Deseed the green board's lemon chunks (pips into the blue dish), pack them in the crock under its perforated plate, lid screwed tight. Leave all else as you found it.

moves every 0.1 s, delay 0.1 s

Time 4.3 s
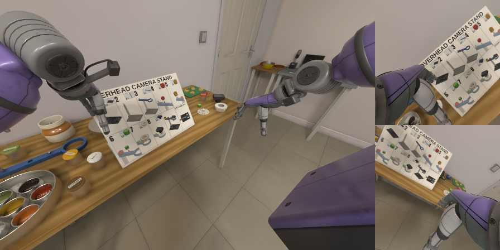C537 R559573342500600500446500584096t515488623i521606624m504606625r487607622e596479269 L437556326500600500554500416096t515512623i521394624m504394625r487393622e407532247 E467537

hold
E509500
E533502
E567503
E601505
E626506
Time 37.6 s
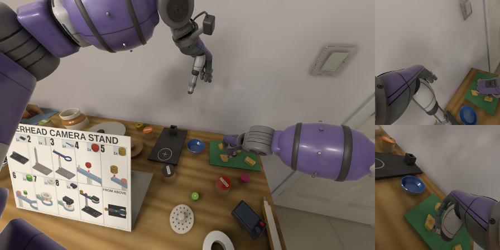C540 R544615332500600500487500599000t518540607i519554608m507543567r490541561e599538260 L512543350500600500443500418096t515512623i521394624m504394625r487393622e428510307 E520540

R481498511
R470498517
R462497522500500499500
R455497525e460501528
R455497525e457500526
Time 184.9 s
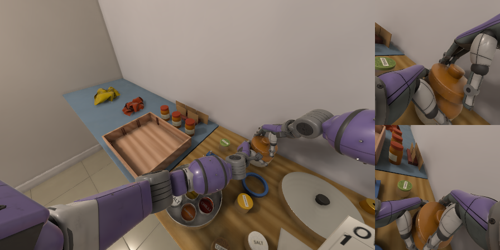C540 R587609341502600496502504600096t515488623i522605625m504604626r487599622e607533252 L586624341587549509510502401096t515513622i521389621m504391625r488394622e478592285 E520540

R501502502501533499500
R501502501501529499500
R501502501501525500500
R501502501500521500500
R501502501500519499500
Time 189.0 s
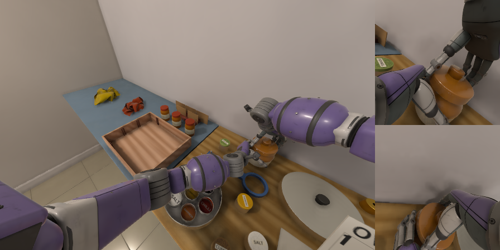C540 R588609343496600498597504522096t521486622i519607623m501606625r486601621e589538269 L586624340587549505505501400096t513518621i523386620m505389624r487391621e477591286 E520540

Rt501497498m500503499r500502500 Lt502511492i498487490m500491493r500491494
Rt502497499 Lt500509493i499491493m499494495r500493495
Rt501498499 Lt498503497i500498499m499499499
Rt498499499 Lt500499500i500503503
Rt500499499 Lt500499501i500505505
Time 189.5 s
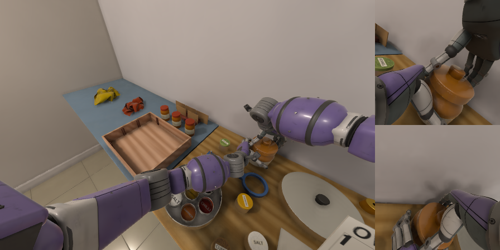C540 R588609343497600498598504521096t523483620i519609621m501609624r486603621e589538269 L586624340587549506506500400096t514525615i521376612m504381618r487382614e477591286 E520540

Li500505504
Rt502499499 Li500504503
Rt500499499
Rt503498499
Rt503498499
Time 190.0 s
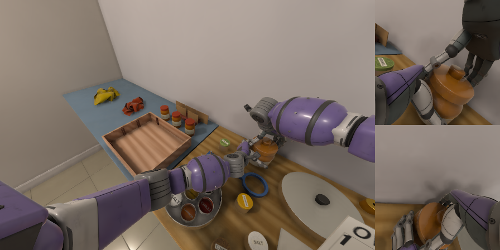C540 R588609343496600498598504521096t522482619i519609621m501609624r486603621e588538269 L586624340587549505506500400096t515524616i521382617m504382618r487381614e477591286 E520540

Rt502498499
Rt499499499
Rt501499499
Rt501499500
Rt499500500
Rt501500500
hold
Rt501501500
Rt499501500
Rt501501500
Rt500501500
Rt499501500
Rt501501500
Rt501501501
Rt500501502
Rt498501502
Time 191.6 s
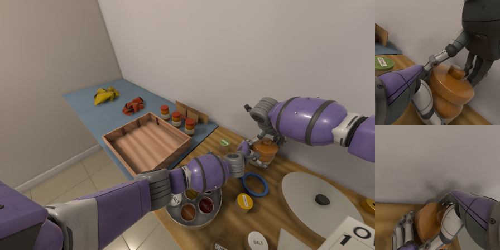C540 R588609343496600498598504521096t525483619i519609621m501609624r486603621e589538269 L586624340587549506506500400096t515524616i521382617m504382618r487381614e477591286 E520540

hold
Rt499501501
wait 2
Rt501501500
Rt502501500
Rt504500499
Rt502500499
R500500500
R500498500t499500500 L498499499500499500500
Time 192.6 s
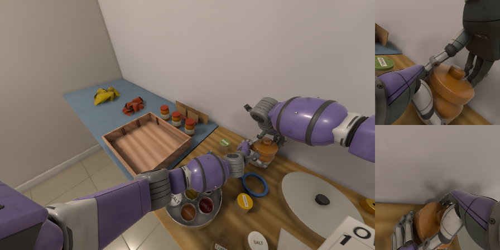C540 R588609342496600498598504522096t526483620i519609621m501609624r486603621e589538269 L586624340587549505506500400096t515524616i521382617m504382618r487381614e477591286 E520540

R500495500t500501500 L496497499500498500500
R500488499t497500500r500501500 L492495499499496501500
R501479498t495499501i501501500m501503499r501506499 L489492498499494501500
R503471494t494499501m502503499r501509497 L486486497499494500500
R507467489t495499501i501502500 L483479497500497500500
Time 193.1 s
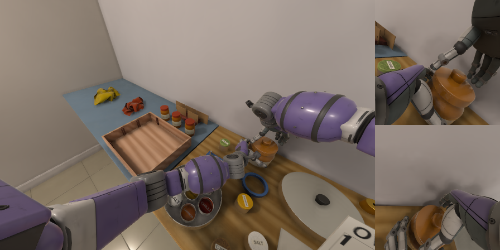C540 R589601341497600498598504521096t521483620i520610621m502611623r487608621e591534267 L581620340586549511514499401096t515524616i521382617m504382618r487381614e473593285 E520540

R511464483t497499500i501501500r501504498e519476484 L477470497e472497512
R515461478t498499499m501500499e522474479 L472461496e467493516
R515461476t497500499e522477476 L470457496e467492515
R515462475e520480476 L470456496e469491514
R513468479 L474463497e475490512
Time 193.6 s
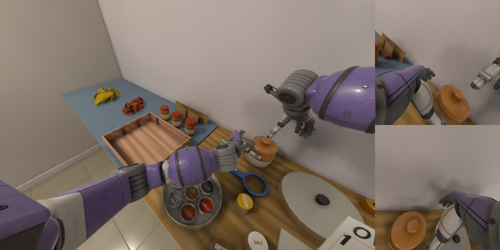C540 R596581330497600498598504521096t516483620i521611621m504612622r488612619e602522256 L567600338586550512514499401096t515524616i521382617m504382618r487381614e457590292 E520540

R509478486t499500500 L482474498e483492508
R505487493 L489484499e490495505
R502495497 L496493500
hold
hold
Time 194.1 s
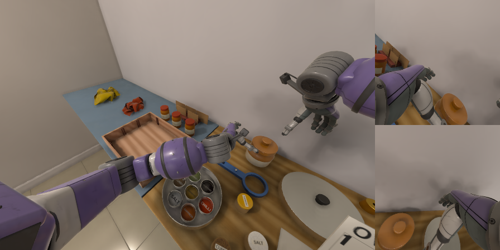C540 R598574326497600498598504521096t516483620i521611621m504612622r488612619e605519252 L562593337586550512514500401096t515524616i521382617m504382618r487381614e452588294 E520540

hold
hold
hold
hold
hold
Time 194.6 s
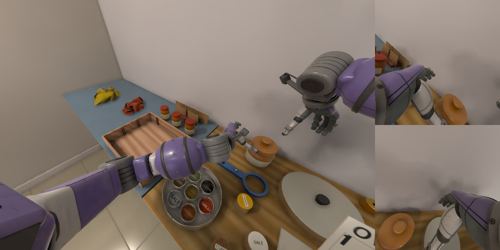C540 R598574326497600498598504521096t516483620i521611621m504612622r488612619e605519252 L562593337586549512514500401096t515524616i521382617m504382618r487381614e452588294 E520540

hold
hold
hold
hold
hold
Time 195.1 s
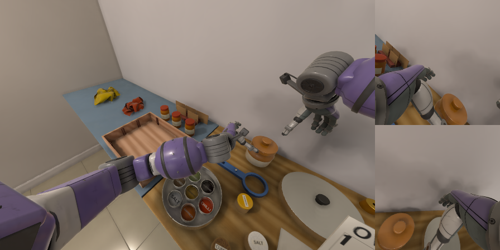C540 R598574326497600498598504521096t516483620i521611621m504612622r488612619e605519252 L562593337586549512514500401096t515524616i521382617m504382618r487381614e452588294 E520540

done
